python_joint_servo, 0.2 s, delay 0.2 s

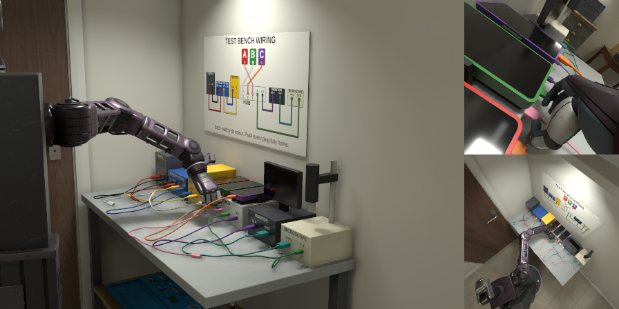R joints 90 18 122 71 33 53 -73, 323 -573 44, 4 -15 -99, -96 -27 0, 15, tips 15 19 91, 14 58 92, 6 36 62, -8 34 53, -18 33 48. Torso joints 645. Base. Camera -1242 -220 523, 95 -25 -19, -25 -97 0
arm.servo_j([1.575, 0.308, 2.121, 1.235, 0.583, 0.930, -1.266])
arm.gripper.move(0.015)
arm.move_thumb(0.015, 0.019, 0.091)
arm.move_index(0.014, 0.058, 0.092)
arm.move_middle(0.006, 0.036, 0.062)
arm.move_ring(-0.008, 0.034, 0.053)
arm.move_little(-0.018, 0.033, 0.048)
torso.move(0.645)
base.move(0.000, 0.000, 0.000)

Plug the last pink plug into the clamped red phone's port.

arm.servo_j([1.751, 0.133, 2.099, 1.592, 0.570, 0.800, -1.384])
arm.gripper.move(0.013)
arm.move_thumb(0.015, 0.021, 0.090)
arm.move_ring(-0.008, 0.034, 0.055)
arm.move_little(-0.018, 0.033, 0.050)
